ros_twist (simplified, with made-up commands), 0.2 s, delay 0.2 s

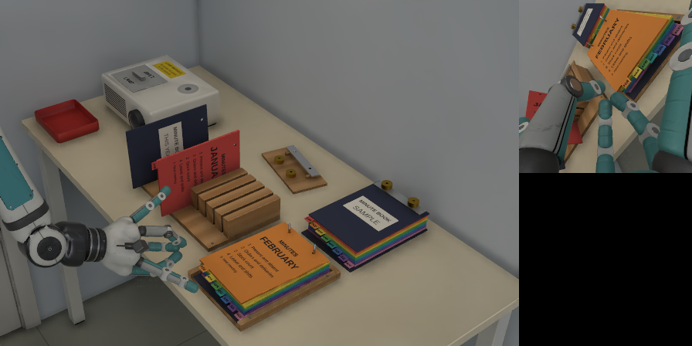R 521 -526 863, 89 -24 -38, -26 41 -87, 13, tips 0 -14 146, 111 -36 131, 8 12 147, -9 12 147, -108 -35 134. Base. Camera -52 -1415 1756, 54 62 -57, 76 -65 1

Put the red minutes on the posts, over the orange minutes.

twist: {linear: {x: 0.006, y: 0.060, z: 0.013}, angular: {x: 0.72, y: -0.14, z: -0.08}}
gripper: {position: 0.013}
thumb: {thumb_x: 0.000, thumb_y: 0.000, thumb_z: 0.000}
index: {index_x: 0.000, index_y: 0.000, index_z: 0.000}
middle: {middle_x: 0.000, middle_y: 0.000, middle_z: 0.000}
ring: {ring_x: 0.000, ring_y: 0.000, ring_z: 0.000}
little: {little_x: 0.000, little_y: 0.000, little_z: 0.000}
cmd_vel: {linear: {x: 0.000, y: 0.000}, angular: {z: 0.00}}
